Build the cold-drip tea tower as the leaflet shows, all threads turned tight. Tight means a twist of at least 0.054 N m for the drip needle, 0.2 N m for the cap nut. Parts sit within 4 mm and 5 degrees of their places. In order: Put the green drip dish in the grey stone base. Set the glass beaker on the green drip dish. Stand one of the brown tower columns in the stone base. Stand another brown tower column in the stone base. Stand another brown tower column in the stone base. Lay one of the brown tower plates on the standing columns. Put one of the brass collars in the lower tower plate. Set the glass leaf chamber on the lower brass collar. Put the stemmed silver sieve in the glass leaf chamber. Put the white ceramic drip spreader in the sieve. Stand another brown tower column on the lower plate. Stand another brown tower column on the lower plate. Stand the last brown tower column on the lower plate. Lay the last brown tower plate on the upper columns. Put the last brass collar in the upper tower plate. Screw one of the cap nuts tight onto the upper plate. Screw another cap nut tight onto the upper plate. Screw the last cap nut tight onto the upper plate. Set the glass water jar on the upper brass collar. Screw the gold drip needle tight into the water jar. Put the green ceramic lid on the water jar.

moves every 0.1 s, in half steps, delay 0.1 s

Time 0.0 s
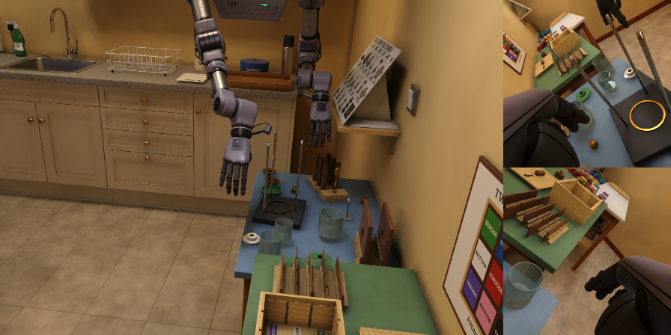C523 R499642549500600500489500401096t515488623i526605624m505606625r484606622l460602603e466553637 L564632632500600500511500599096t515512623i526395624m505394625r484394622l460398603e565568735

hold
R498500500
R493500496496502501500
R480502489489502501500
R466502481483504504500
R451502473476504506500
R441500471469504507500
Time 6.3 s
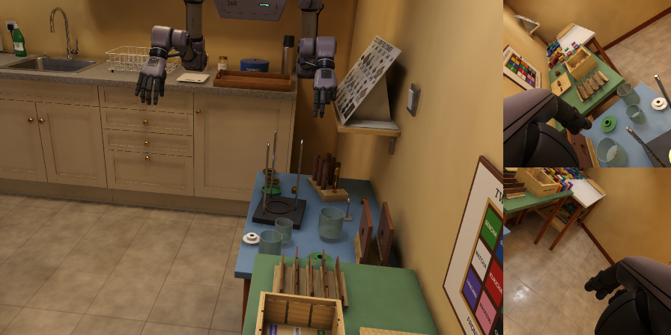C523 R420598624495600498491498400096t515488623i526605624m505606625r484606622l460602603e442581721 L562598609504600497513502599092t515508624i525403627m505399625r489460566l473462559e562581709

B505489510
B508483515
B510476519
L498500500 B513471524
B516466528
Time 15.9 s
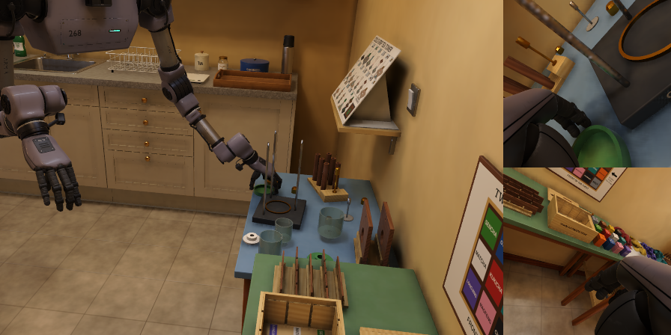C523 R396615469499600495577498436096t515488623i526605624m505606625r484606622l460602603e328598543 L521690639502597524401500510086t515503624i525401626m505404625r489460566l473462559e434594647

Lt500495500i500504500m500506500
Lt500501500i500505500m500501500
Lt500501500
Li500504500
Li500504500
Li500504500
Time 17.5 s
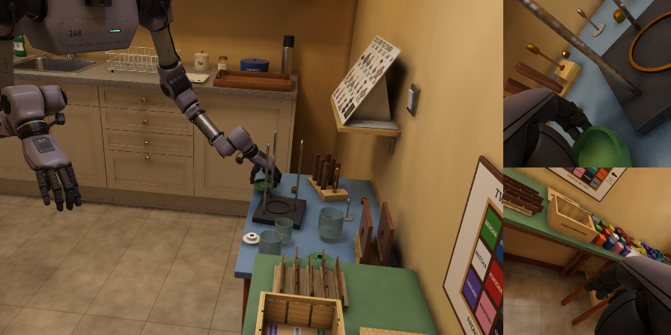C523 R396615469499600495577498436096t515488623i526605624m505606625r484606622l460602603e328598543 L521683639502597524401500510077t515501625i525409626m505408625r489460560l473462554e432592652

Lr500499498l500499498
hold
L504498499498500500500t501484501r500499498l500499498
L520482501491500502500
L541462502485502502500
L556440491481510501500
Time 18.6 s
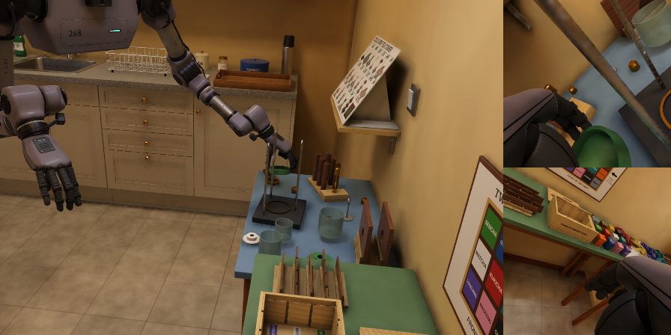C523 R396615469499600495577498436096t515488623i526605624m505606625r484606622l460602603e328598543 L537662633506600507404504527077t515501625i525409626m505408625r488458556l472460551e442581666

L533404473506524491500
L531404468506522493500
L528402462506520493500
L519404455507520496500
L508408451509522498500
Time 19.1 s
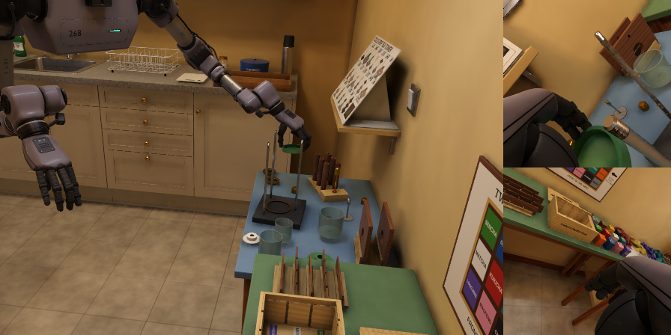C523 R396615469499600495577498436096t515488623i526605624m505606625r484606622l460602603e328598543 L546636624516598510412509547077t515501625i525409626m505408625r488458556l472460551e453567676

L500410442508524500500
L485418436510524502500
L468428430513526505500
L448454427511528505500
L437480429509530506500
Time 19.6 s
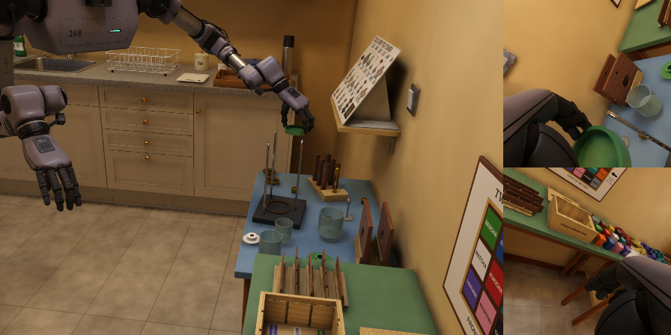C523 R396615469499600495577498436096t515488623i526605624m505606625r484606622l460602603e328598543 L543613609518597516425504566077t515501625i525409626m505408625r488458556l472460551e464554679

L451518449507522506500
L474550471503512503500
L488572489500504502500
L497578497
L500580500
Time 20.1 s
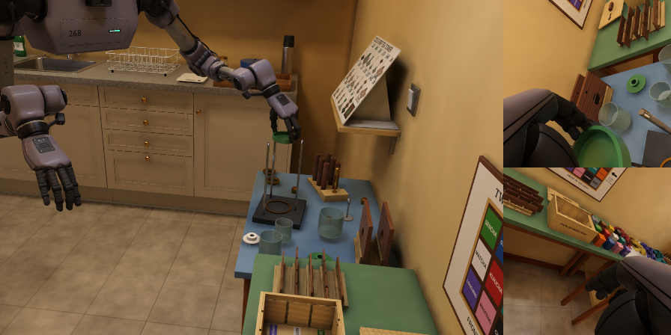C523 R396615469498600495577498436096t515488623i526605624m505606625r484606622l460602603e329598543 L533617597518597517437498577077t515501625i525409626m505408625r488458556l472460551e454575668

L500578500
L500580500
L500580500
L500578500
L500580502
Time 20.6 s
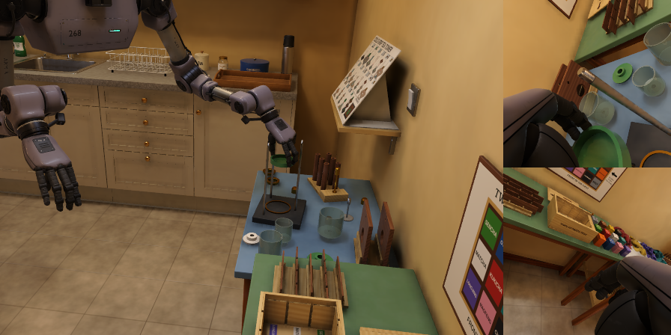C523 R396615469498600495577498436096t515488623i526605624m505606625r484606622l460602603e329598543 L533641597517597517437498578077t515501625i525409626m505408625r488458556l472460551e445587656

L500580502
L500580500
L500578500
L500578500
L498576500
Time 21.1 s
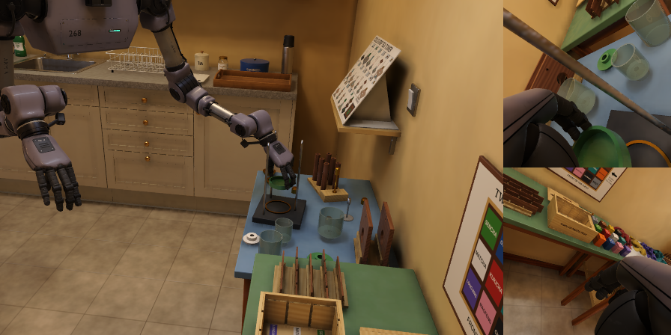C523 R396615469498600495577498436096t515488623i526605624m505606625r484606622l460602603e329598543 L533663597517597517437498578077t515501625i525409626m505408625r488458556l472460551e441593644

L498572500
L500558500
L500544502
L500522500
hold
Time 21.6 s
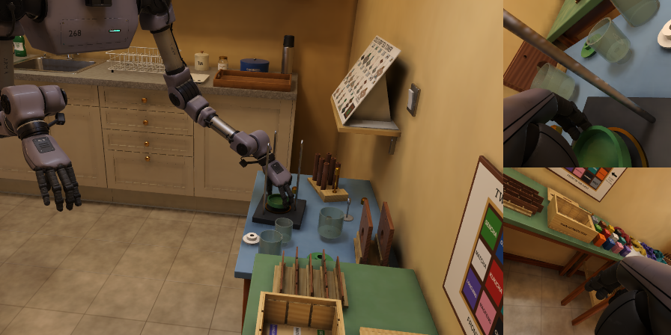C523 R396615469498600495577498436096t515488623i526605624m505606625r484606622l460602603e328598543 L533680597518597517437498577077t515501625i525409626m505408625r488458556l472460551e443596634

hold
hold
L500506500
L498512500
L498514500
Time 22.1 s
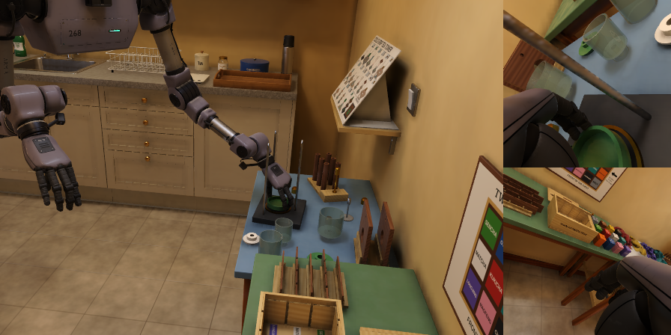C523 R396615469498600495577498436096t515488623i526605624m505606625r484606622l460602603e328598543 L533682597518597517437498577077t515501625i525409626m505408625r488458556l472460551e443596633

L500514502
hold
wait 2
L500502500t501488501i500505501m500506500r500499500
Lt500496500i500502500m500502500
Lt500501500i500499500m500499500r500501500
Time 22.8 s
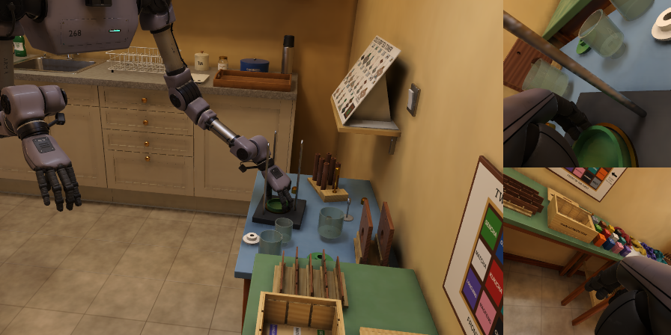C523 R396615469499600495577498436096t515488623i526605624m505606625r484606622l460602603e328598543 L533684597518597517437498577078t515502624i525409626m505408625r488457556l472460551e444596632

Lr500501500
Li500499500m500499500
Lt500500501i500498500m500499500
Lt500502500i500496500m500497500
Lt500505500i501491500m500493500r500501503l500501502
Li501490499r500501505l500501504
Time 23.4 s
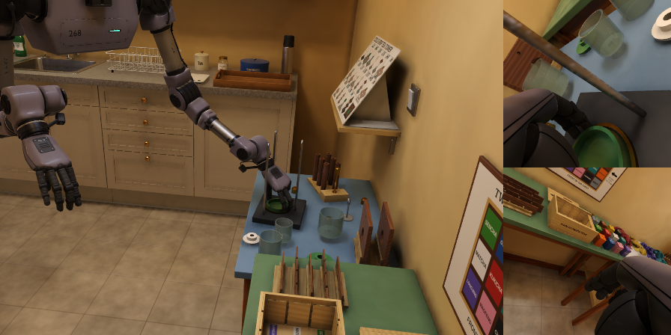C523 R396615469499600495577498436096t515488623i526605624m505606625r484606622l460602603e328598543 L533684597518597517437498577084t515504625i525406626m505405625r488458556l472460551e444596632

Lt500502500i501493499r500501508l500501504
L500496500t500499500i500499500l500501505
L497474495i500502500r500500505l500501504
L493450494l500501503
L493428496l500500502
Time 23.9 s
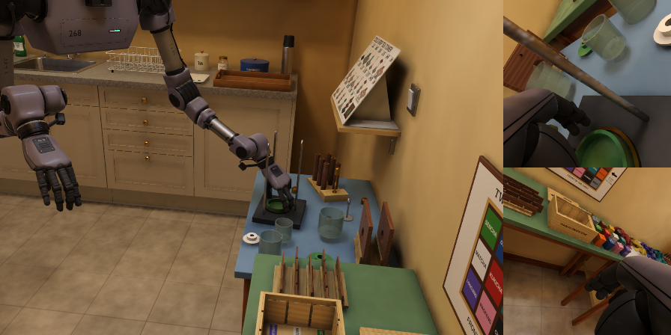C523 R396615469499600495577498436096t515488623i526605624m505606625r484606622l460602603e328598543 L532681597518597517437498577092t515507624i525399625m505400625r489460565l473462558e443596633

L497412497l500500501
L500402498
L502396499
L502392500
L502392500
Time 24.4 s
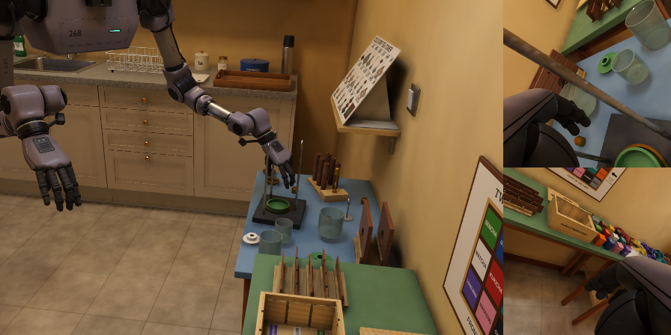C523 R396615469499600495577498436096t515488623i526605624m505606625r484606622l460602603e328598543 L531656596518597517437498577091t515507624i525400625m505400625r489459566l473462559e440593646

L502392500
L503392497502502500500t500498500i500504500m500502500
L506398483505508505500i500502500m500501500
L515408467508514508500t500493501i500504501m500503500r500500499l500500499
L526442438511522505500t500499500i500502500m500501500r500501500l500500501
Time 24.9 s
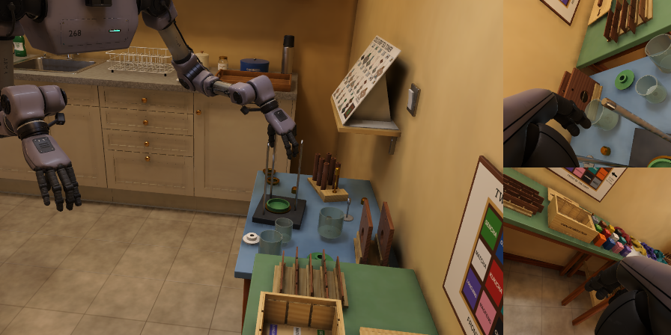C523 R396615469499600495577498436096t515488623i526605624m505606625r484606622l460602603e328598543 L532628594517597519440495580088t515505624i525403625m505401625r489459566l473462559e448585658

L530478415510526500500t500498500i500503500m500501500l500500501
L514506396508530500500t500493501i500504501m500504501r500500499l500500499
L495520396506532500500t500499500i500500501m500501500r500500501l500500499
L480532398502532499500t500501500i500499500m500501500r500500501l500501500
L472538406500532500500i500498499l500500501
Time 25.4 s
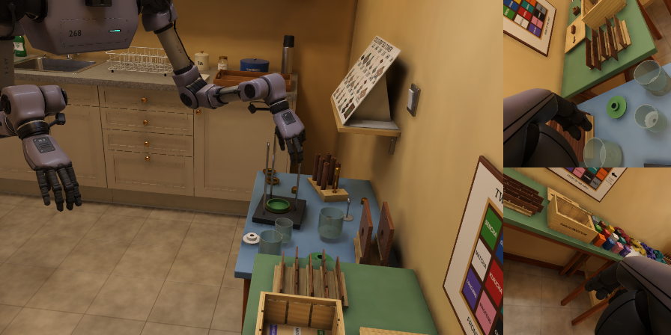C523 R396615469498600495577498436096t515488623i526605624m505606625r484606622l460602603e329598543 L536625573521595521460489591078t515499625i525406626m505405626r489460565l473462559e453594629

L468544412498532500500
L470550414496532499500
L471558419494530500500
L477564418492528500500
L481570421492524498500
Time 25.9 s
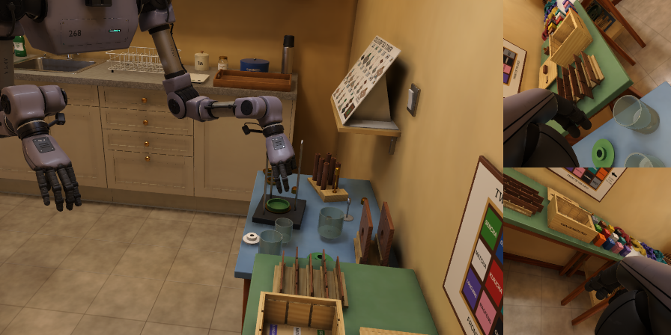C523 R396615469498600495577498436096t515488623i526605624m505606625r484606622l460602603e329598543 L527639546526596511491491599082t515502625i525404625m505404625r489460566l473462560e447597608

L484570424492520498500
L485570428492518498500
L486570433490516498500
L488556448492510498500
L490540465494506499500
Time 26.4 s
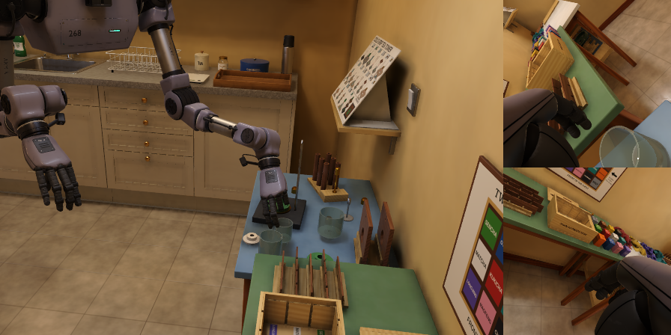C523 R396615469498600495577498436096t515488623i526605624m505606625r484606622l460602603e329598543 L523658526529596499508498600082t515502625i525404625m505404625r489460566l473462560e447594593

L495520480
L497508495
hold
L501500502500500500500
L502504500
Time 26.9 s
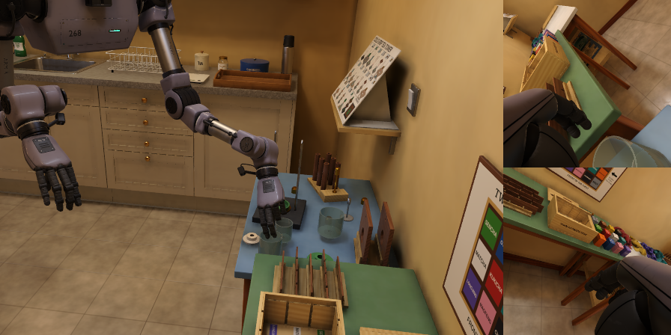C523 R396615469498600495577498436096t515488623i526605624m505606625r484606622l460602603e328598543 L522662523529596497510500600082t515502625i525404625m505404625r489460566l473462560e448592589

L500524500
L500546502500502498500
L499552504
L500542502
L500526500
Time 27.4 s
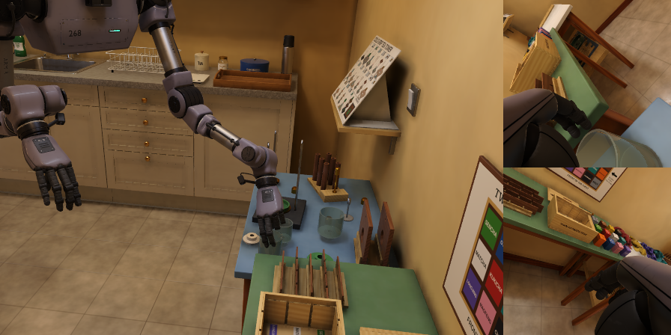C523 R396615469498600495577498436096t515488623i526605624m505606625r484606622l460602603e328598543 L522671523530595497511500599082t515502625i525404625m505404625r489460566l473462560e451591588

hold
hold
Li500503500m500502500
Lt500497499i499506500m500505500
hold
Lt500497500i499506500m500505500
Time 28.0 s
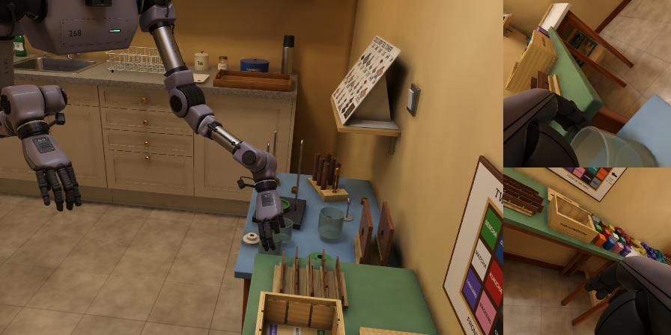C523 R396615469499600495577498436096t515488623i526605624m505606625r484606622l460602603e328598543 L522673523530595497511500599079t515501625i525407625m505406625r489460566l473462560e452590586

Lt500495500i499506500m500505500
Lt500494500i499506500m500505500
Li500501500m500505500
Lt500499500i500499500m500505500
Lt500499500i500501500m500501500
